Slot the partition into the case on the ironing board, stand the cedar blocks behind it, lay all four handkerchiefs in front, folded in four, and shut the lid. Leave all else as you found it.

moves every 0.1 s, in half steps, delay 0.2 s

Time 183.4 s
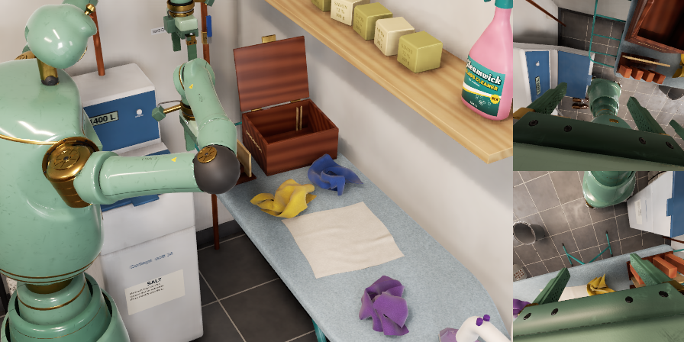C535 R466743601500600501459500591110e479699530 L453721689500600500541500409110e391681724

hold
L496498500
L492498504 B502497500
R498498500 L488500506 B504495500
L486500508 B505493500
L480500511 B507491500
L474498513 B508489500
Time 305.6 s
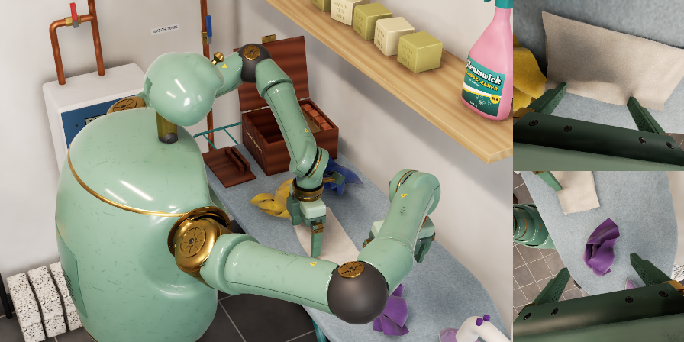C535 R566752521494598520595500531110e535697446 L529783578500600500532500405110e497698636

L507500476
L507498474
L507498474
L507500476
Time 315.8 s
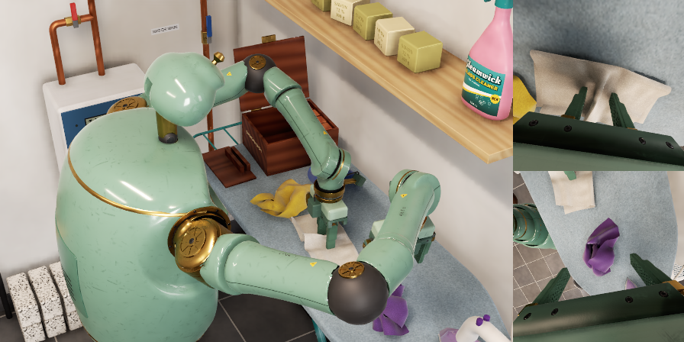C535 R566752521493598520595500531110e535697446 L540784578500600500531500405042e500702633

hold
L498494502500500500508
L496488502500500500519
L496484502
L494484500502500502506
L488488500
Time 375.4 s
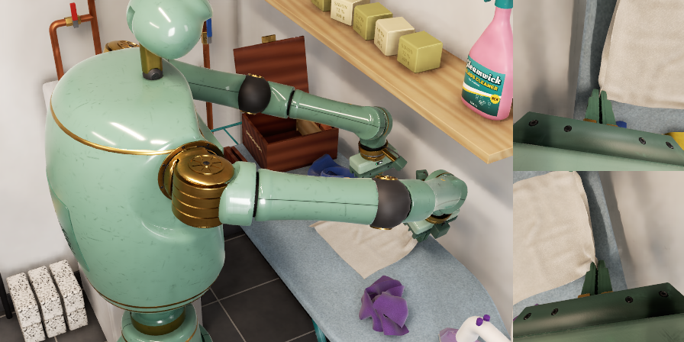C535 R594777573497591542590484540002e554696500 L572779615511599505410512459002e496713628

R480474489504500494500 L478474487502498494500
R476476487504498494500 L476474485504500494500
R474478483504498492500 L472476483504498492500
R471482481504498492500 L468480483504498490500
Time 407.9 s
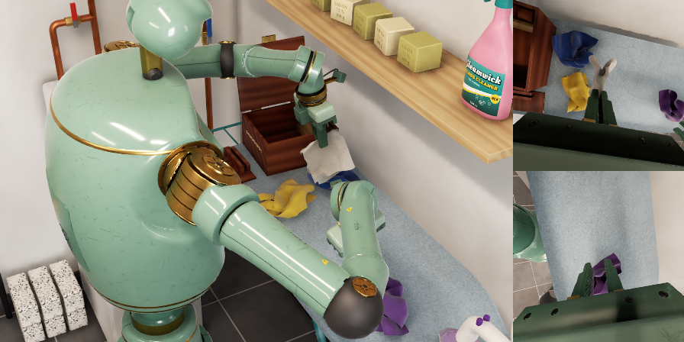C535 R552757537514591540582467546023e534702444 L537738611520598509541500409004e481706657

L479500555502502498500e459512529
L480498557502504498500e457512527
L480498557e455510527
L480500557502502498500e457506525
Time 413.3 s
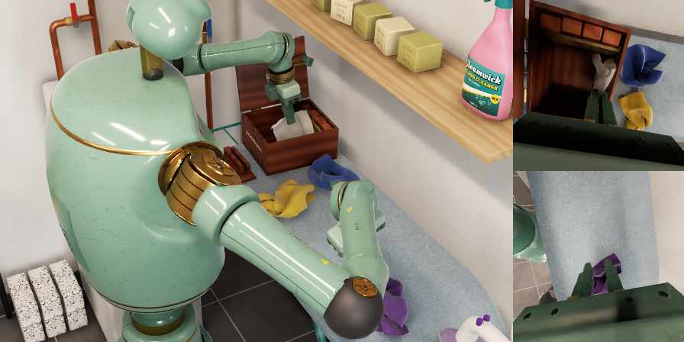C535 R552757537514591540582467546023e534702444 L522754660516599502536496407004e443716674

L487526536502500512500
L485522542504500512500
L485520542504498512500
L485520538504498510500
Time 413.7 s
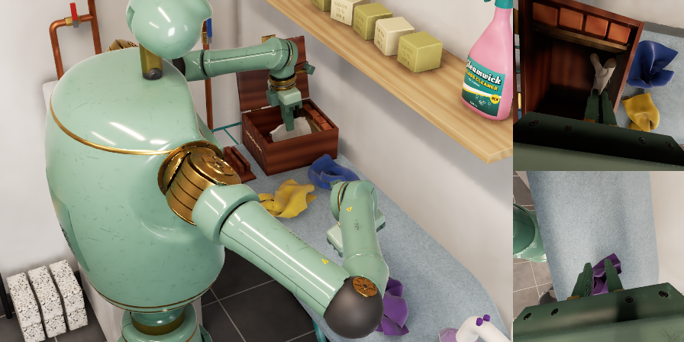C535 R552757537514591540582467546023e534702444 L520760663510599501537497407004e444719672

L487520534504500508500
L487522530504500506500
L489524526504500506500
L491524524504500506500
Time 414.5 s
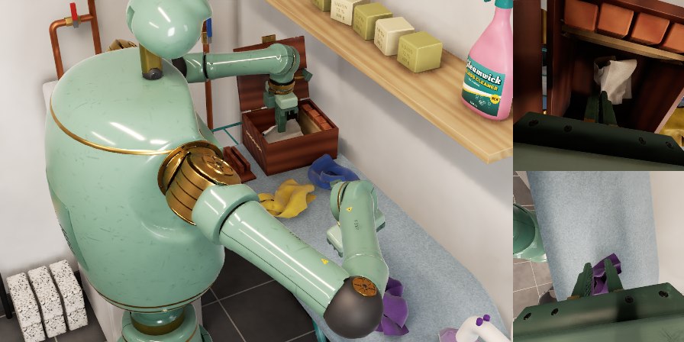C535 R552757537514591540582467546023e534702444 L515770677498600506537506407004e444720672

L494520510
L498512506
L500504502
hold
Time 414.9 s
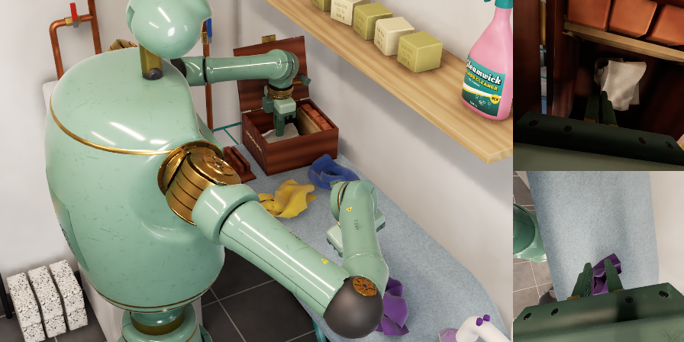C535 R552757537514591540582467546023e534702444 L514775679497600507537507407004e443722671

hold
L498498500502500500506
L498498500502500500518
hold
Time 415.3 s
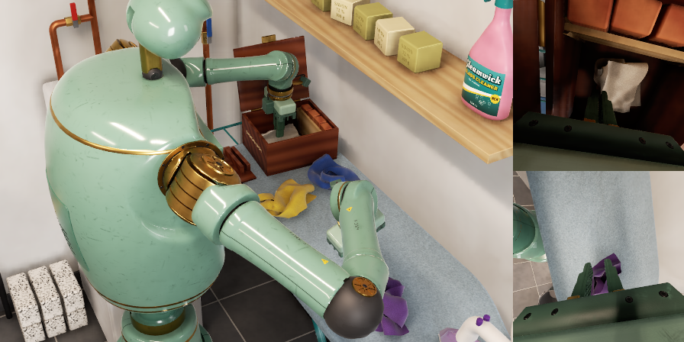C535 R552757537514591540582467546023e534702444 L514775679497600507537508407004e443722671

L500496498500500500508
hold
L500496500
L498490502
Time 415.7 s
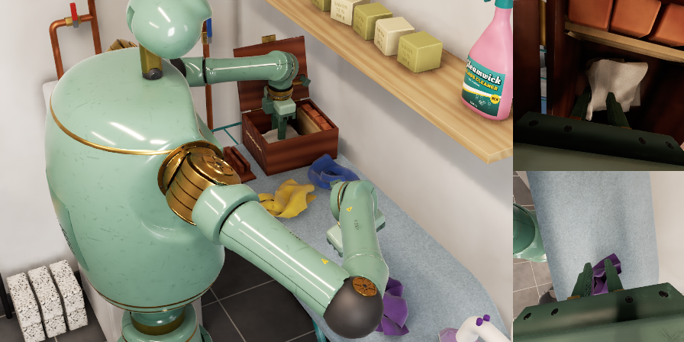C535 R552757537514591540582467546023e534702444 L514775679497600508537508407030e443722671

L498482502
L498474502502500500500
L498468502
L498466504
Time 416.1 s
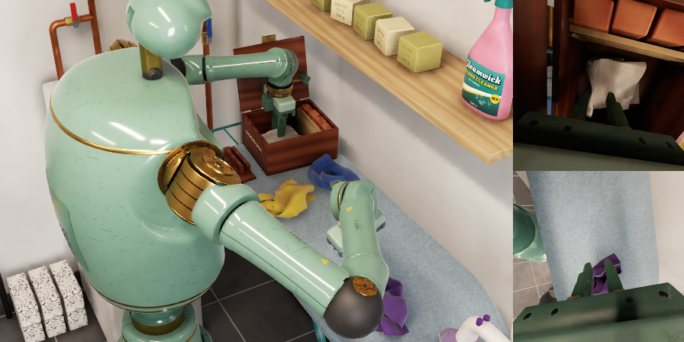C535 R552757537514591540582467546023e534702444 L514772680497600508537508407030e443721672

L498466504
L498472502500500498500e498494504
L498478502
L498488502
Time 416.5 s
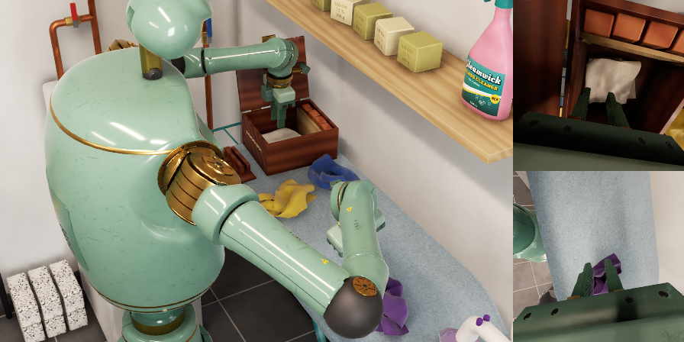C535 R552757537514591540582467546023e534702444 L514765680498600509537509407030e443717673

hold
hold
L500484490502500494500
L498468482504500488500
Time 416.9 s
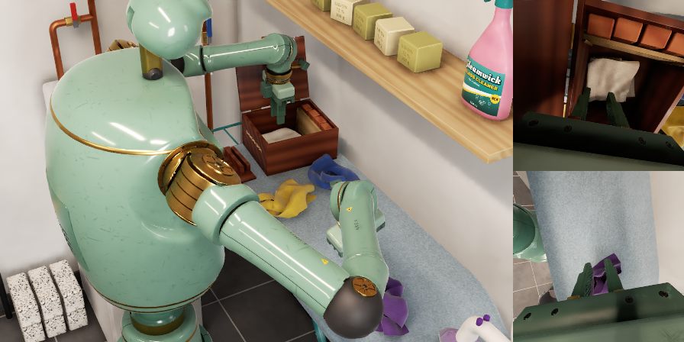C535 R552757537514591540582467546023e534702444 L513763681498600509537509408030e442717674

L497458476504500484500
L497458472502502484500
L495460464502508486500
L491466454502514488503
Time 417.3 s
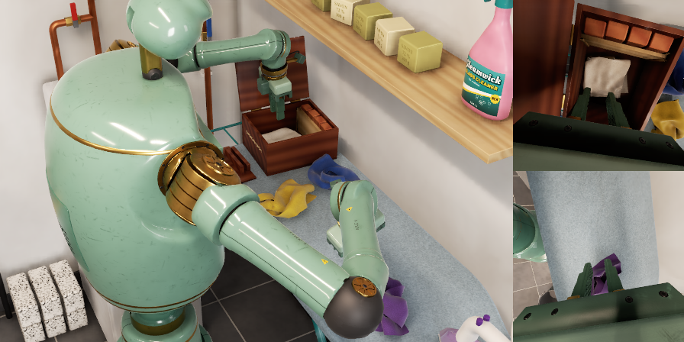C535 R551757537514591540582467546023e534702444 L513757677507599511538508408030e438715675

L486468442502520490500
L484470434502524492500
L482474430504528494500
L482480428504530496500
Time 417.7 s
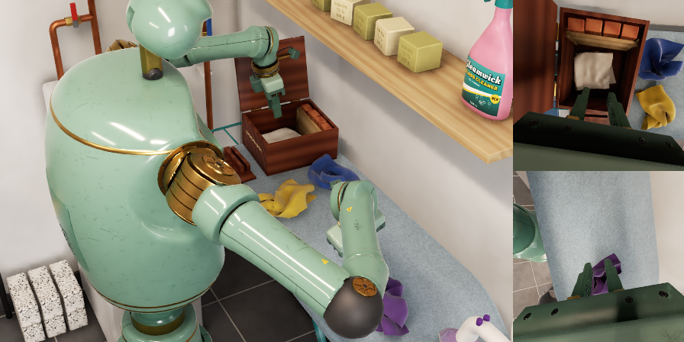C535 R552757537514591540582467546023e534702444 L511749666517598511527506404033e434712677

L480490431504532500500e504508496
L480500435506532502503
L482504438506532504500
L484502442506530504500
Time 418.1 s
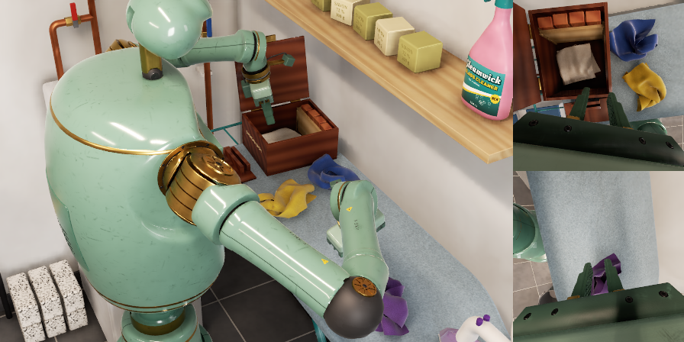C535 R552757537514591540582467546023e534702444 L508746652522597511506510401033e432712677

L485502446506528504500
L485502450506526504500
L487502456504522504500
L489502460504520502503
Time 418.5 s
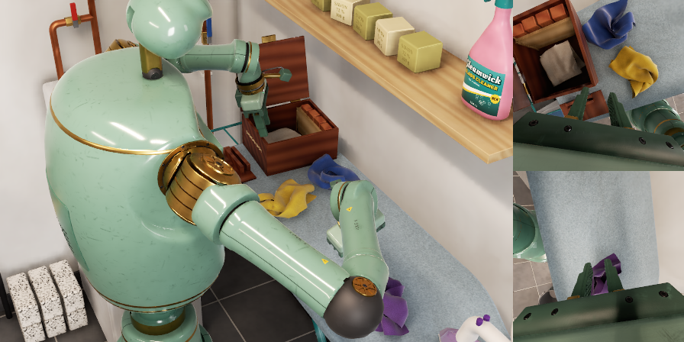C535 R552757537514591540582467546023e534702444 L504747640522597511484515402036e436714676

L489500464504518502500
L489500468502516502500
L493500480500510502500
hold
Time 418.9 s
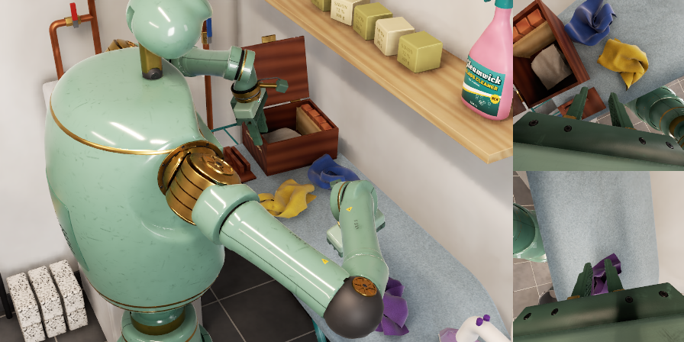C535 R552757537514591540582467546023e534702444 L502747631522597511470517406039e440715675

hold
hold
hold
L496510494498498498497
L494522490494496494495
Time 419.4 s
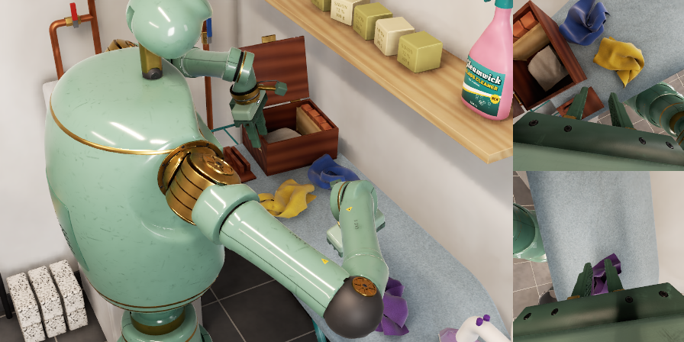C535 R552757537514591540582467546023e534702444 L502747630522597510467517407039e442715675

L490528486492494492500e470536489
L488530486490492492496
L488534484488490492500
L488540482488490490497
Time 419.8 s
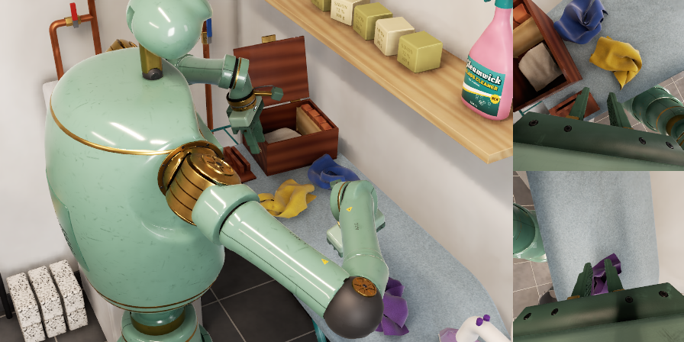C535 R551757537514591540582467546023e534702444 L500752628525597507470514406030e438719673

L487542478488492486500
L492530484492494488500
L496512492
hold
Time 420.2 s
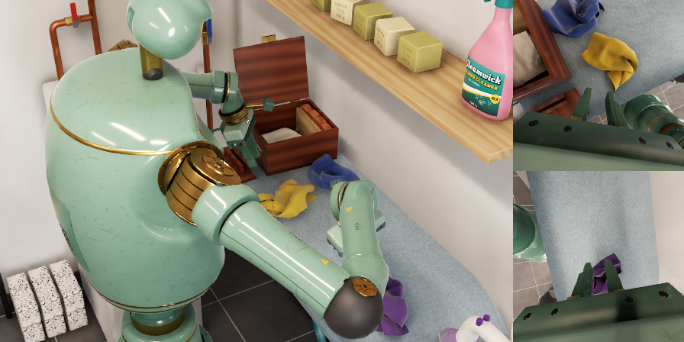C535 R552757537514591540582467546023e534702444 L498761624532595500478508403027e428726670

L500500500
hold
L498500500498500500497
L498508494498498504500
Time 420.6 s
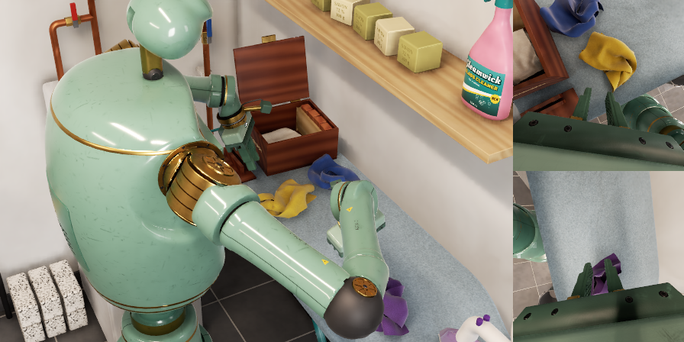C535 R552757537514591540582467546023e534702444 L498761624533594500479507403027e426727670

L498516490496494506500
L498520488494494508500
L494524486494494510500
L494526484494492508500
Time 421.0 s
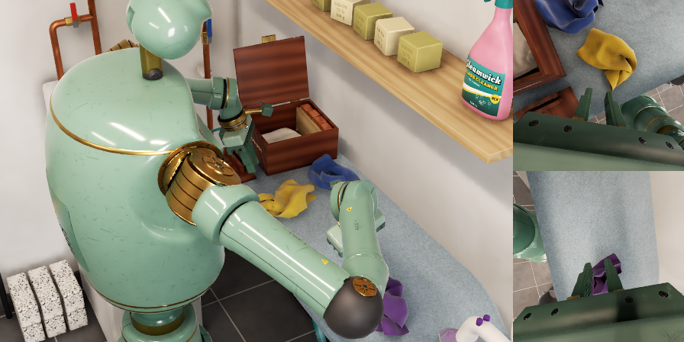C535 R552757537514591540582467546023e534702444 L497764622531595498481505402024e426728669

L494528482494492506500
L493530478496492500500
L493530478498490492500
L496528484498492484500
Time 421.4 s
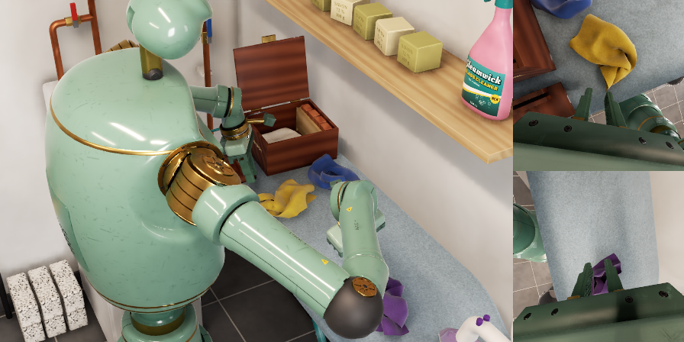C535 R552757537514591540582467546023e534702444 L496770619526597496486500401024e427731667

L498524490497496480500
L500520496497500476500
L502516498497500476500
L504514500499500476500
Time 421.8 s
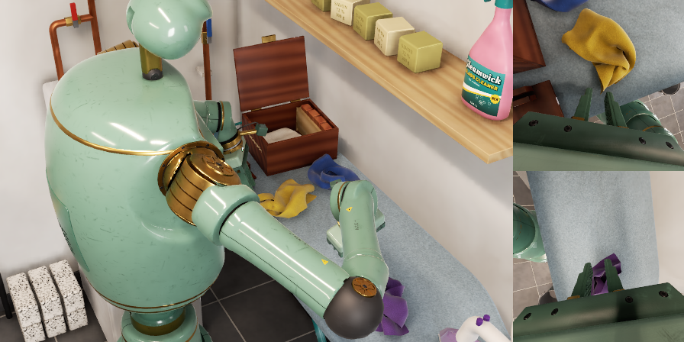C535 R551757537514591540582467546023e534702444 L495776616537593496491499400024e421735663

L504512500499500478500
L504510500497500480500
L504508500498500482500
L504508500500500484500
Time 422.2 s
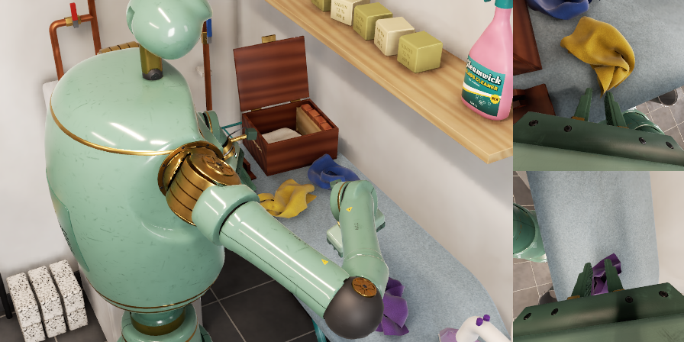C535 R552757537514591540582467546023e534702444 L496779615551586495490500400024e411734662

L502506500500500488500
L500504498498500492500
L500500500
hold
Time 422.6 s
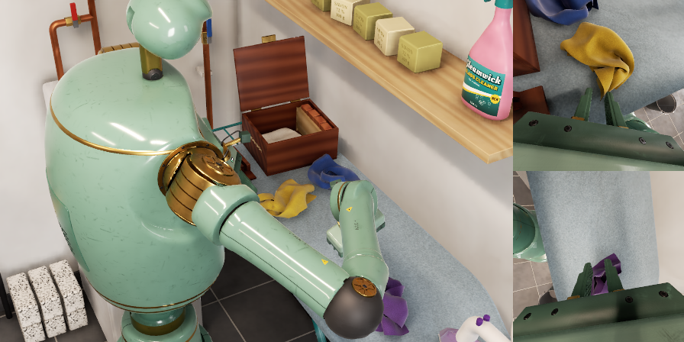C535 R552757537514591540582467546023e534702444 L497781615559580494490500400024e406733662

hold
L500500500
L502504498
L504508496
L506508496
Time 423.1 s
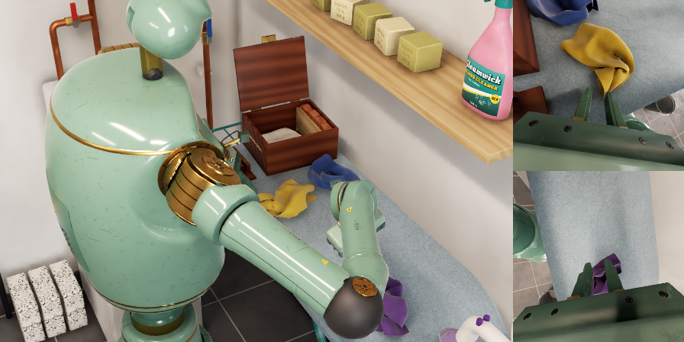C535 R552757537514591540582467546023e534702444 L497781615560580494490499400024e405732662

L506508498
L504510498
L502510496
hold
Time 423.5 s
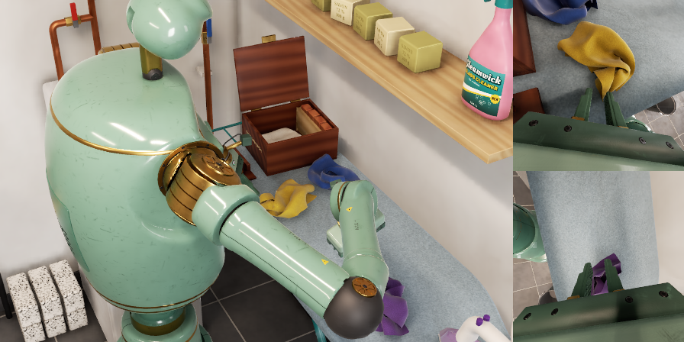C535 R552757537514591540582467546023e534702444 L498783615560580494490500400024e406734661

L500500500
hold
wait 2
L496494500
L492488500500500500507
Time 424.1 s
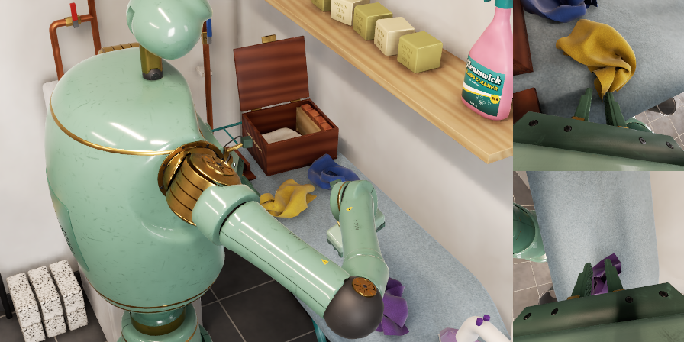C535 R552757537514591540582467546023e534702444 L498784615560580494490499400024e406735660

L490486498
L492490498500500500507
L494494498
L498498498
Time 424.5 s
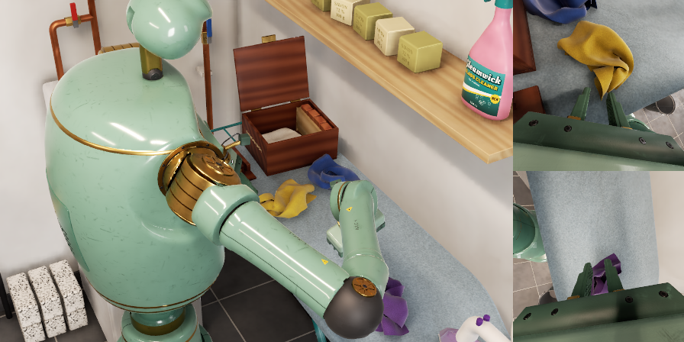C535 R552757537514591540582467546023e534702444 L497782614560580494490499400038e405733661

L500500498
L502502498
L504506498
L508510498
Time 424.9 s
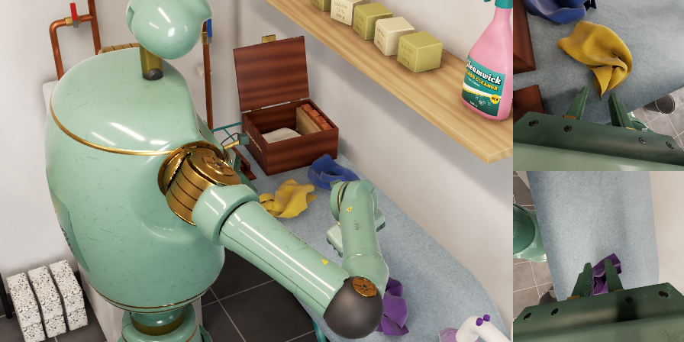C535 R552757537514591540582467546023e534702444 L497782614560580494490499400038e405733661

L508510500
L508510500
hold
hold
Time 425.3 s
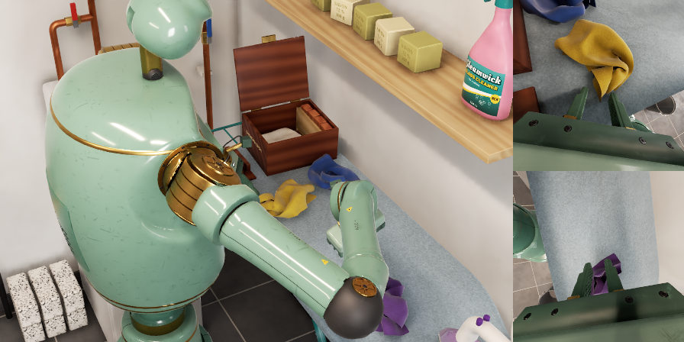C535 R552757537514591540582467546023e534702444 L498784614560580494490499400038e406735660

hold
L498500500500500500478
L498500500500500500462
hold
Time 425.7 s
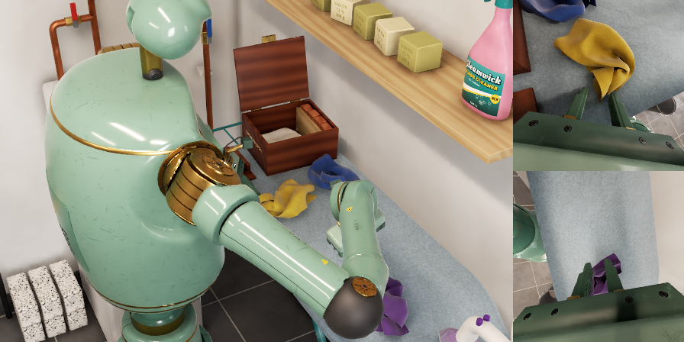C535 R552757537514591540582467546023e534702444 L498784614560580494490499400036e406735659

hold
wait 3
R500498500502502504500 L502488498502504506500
R498496500506502508500 L504478498504508512500
R498496502508500508500 L506474498504510516500
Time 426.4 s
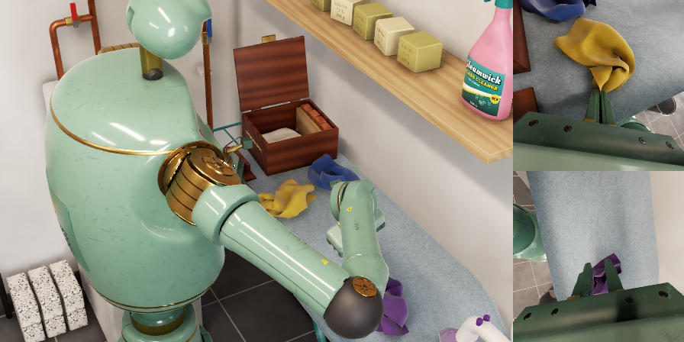C535 R552757537514591540582467546023e534702444 L498784614560580494490499400002e406735659

R498494502508500508503 L508472498502510518500
R498494502508500510500 L508470498502508518500
R498496500508500512500 L508468496504510518500
R496496502508500512500 L514466492504514518500
